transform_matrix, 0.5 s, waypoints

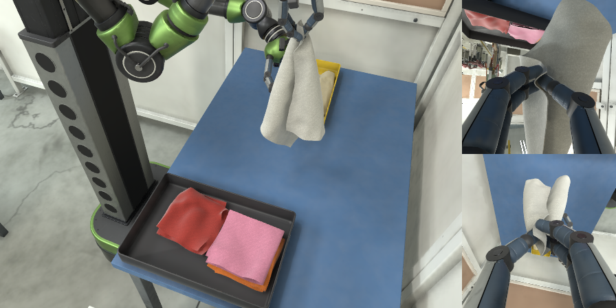R 552 -13 476, 14 13 -98, -96 -21 -17, 0, tips 0 -3 146, 12 4 146, -12 5 148. L 505 56 249, 27 -81 -51, 95 32 0, 0, tips 0 6 146, 12 -3 147, -12 -3 148. Base. Camera 689 -718 892, -25 60 -75, 92 39 0
right matrix: 0.232 -0.963 0.140 0.552 -0.968 -0.215 0.129 -0.013 -0.094 -0.166 -0.982 0.476; gripper: 0.000; thumb: 0.000 -0.003 0.146; index: 0.012 0.004 0.146; middle: -0.012 0.005 0.148
left matrix: -0.163 0.948 0.272 0.505 0.486 0.317 -0.814 0.056 -0.858 0.000 -0.513 0.249; gripper: 0.000; thumb: 0.000 0.006 0.146; index: 0.012 -0.003 0.147; middle: -0.012 -0.003 0.148
base: 0.000 0.000 0.000

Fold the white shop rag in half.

right matrix: 0.230 -0.963 0.141 0.552 -0.969 -0.213 0.128 -0.013 -0.094 -0.166 -0.982 0.476; thumb: 0.000 0.021 0.131; index: 0.012 -0.013 0.138; middle: -0.012 -0.016 0.137
left matrix: -0.162 0.949 0.272 0.505 0.487 0.317 -0.814 0.053 -0.858 0.000 -0.513 0.250; thumb: 0.000 -0.018 0.132; index: 0.012 0.015 0.137; middle: -0.012 0.016 0.137
